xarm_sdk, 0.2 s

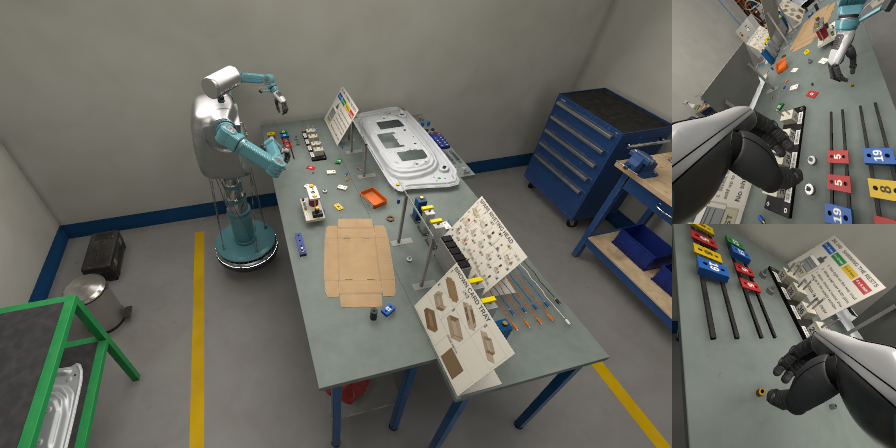R 357 -10 60, 0 0 -100, 80 60 0, 19, tips 15 30 124, 24 64 126, 6 64 125. L 410 335 243, 0 -1 -100, -62 78 -1, 28, tips 15 -25 125, 24 -68 126, 6 -68 125. Base. Camera 167 -2107 1466, 18 70 -69, 97 -25 0
right.set_servo_cartesian([356.7, -10.4, 60.4, -179.8, -0.1, 127.1])
right.set_gripper_position(171)
right.move_thumb(15.3, 29.8, 124.1)
right.move_index(23.8, 64.2, 125.5)
right.move_middle(6.3, 64.0, 125.3)
left.set_servo_cartesian([409.6, 335.3, 242.5, -179.3, -0.4, -141.5])
left.set_gripper_position(245)
left.move_thumb(15.3, -25.3, 124.6)
left.move_index(23.9, -67.9, 125.5)
left.move_middle(6.4, -68.1, 125.0)
base.move(0.0, 0.0, 0.0)

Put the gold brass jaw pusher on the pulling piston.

right.set_servo_cartesian([355.7, -9.8, 59.6, -179.9, -0.2, 127.1])
right.set_gripper_position(173)
right.move_thumb(15.4, 29.5, 124.2)
right.move_index(24.3, 64.0, 124.9)
right.move_middle(6.2, 64.0, 125.0)
left.set_servo_cartesian([409.5, 335.1, 242.9, -179.2, -0.4, -141.5])
left.set_gripper_position(242)
left.move_thumb(15.4, -25.4, 124.6)
left.move_index(24.1, -67.5, 125.7)
left.move_middle(6.4, -68.1, 124.8)
base.move(-0.1, 0.0, 0.0)
